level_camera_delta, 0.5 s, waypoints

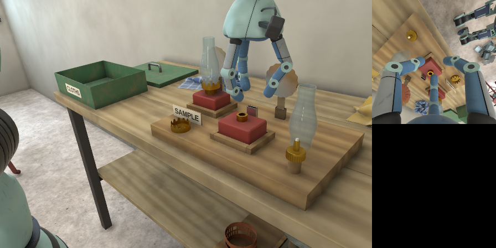R 102 176 476, -1 100 0, -92 0 39, 43, tips 0 -30 146, 26 15 147, -26 15 146. Base. Camera 370, -4 44 90, 100 8 0

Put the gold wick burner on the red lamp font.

R578575463500467500501t500500500i500500500m499501501 B500500500
